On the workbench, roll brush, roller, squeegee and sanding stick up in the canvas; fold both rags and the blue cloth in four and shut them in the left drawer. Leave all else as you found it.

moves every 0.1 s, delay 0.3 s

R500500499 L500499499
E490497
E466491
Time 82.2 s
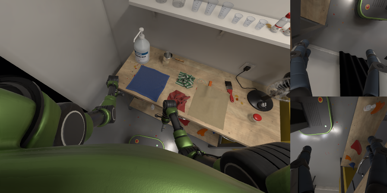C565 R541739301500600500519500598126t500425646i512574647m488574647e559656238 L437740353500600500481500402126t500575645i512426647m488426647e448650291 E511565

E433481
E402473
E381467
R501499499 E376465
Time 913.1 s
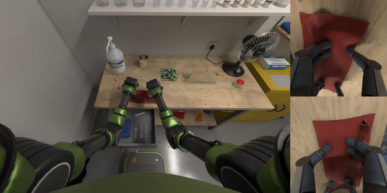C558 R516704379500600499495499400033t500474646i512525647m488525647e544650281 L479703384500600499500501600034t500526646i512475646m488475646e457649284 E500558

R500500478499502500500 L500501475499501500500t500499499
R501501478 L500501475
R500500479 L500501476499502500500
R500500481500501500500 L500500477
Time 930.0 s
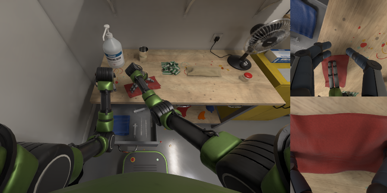C558 R497687389499600499415499448126t500397626i512602629m488602629e525629304 L445660369497600508469492595033t500526645i512475646m488475646e449653275 E500558

R501500501500483501500
R501500500500483501500t500501501
R501500500500483501500
R501500500500483500500
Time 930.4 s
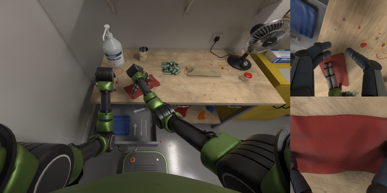C558 R497687389500600499427499431126t500397626i512602629m488602629e526632301 L445660369497600508469492595033t500526645i512475646m488475646e449653275 E500558

R501500500500483500500
R501500500500483500500
R501500500500484501500
R501500500500484501500
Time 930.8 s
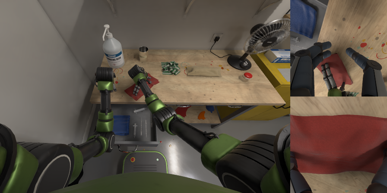C558 R497687389500600499443499418126t500396626i512602629m488602629e528635299 L445660369497600508469492595033t500526645i512475646m488475646e449653275 E500558

R501500500500483501500
R501500501500483500500
R501500501500483500500 L500499499
R501500500500483500500t500502501
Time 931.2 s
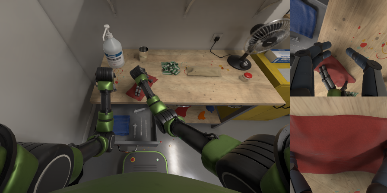C558 R497687390500600499460499408126t500397626i512602629m488602629e530637297 L445660369497600508469492595033t500526645i512475646m488475646e449653275 E500558

R501500500500483500500
R501500500500484500500
R501501500499485501500
R501501500499487501500t500498498
